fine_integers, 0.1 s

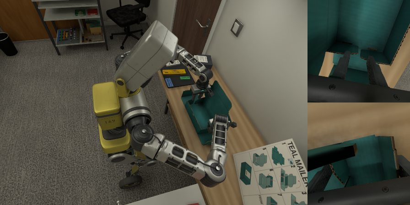R 504 -186 16, 23 4 -97, 0 -100 -4, 110. L 482 59 72, 3 0 -100, -100 1 -3, 35. Base. Camera -23 -491 919, 21 55 -81, 96 -26 7
50377,-18605,1625,-30834,120,-3565,11000,48218,5949,7174,-22002,22145,-344,3501,0,0,0

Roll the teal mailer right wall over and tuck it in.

50454,-17126,2022,-30452,188,-3497,10987,48394,6028,5880,-22011,22123,-302,3506,0,14,5
